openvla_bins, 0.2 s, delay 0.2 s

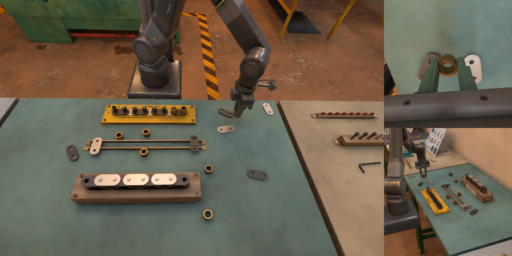R 184 -66 768, -4 60 80, 3 80 -59, 26. Base. Camera 626, 5 -60 -80

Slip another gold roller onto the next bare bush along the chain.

93 119 120 128 128 128 1 128 128 128
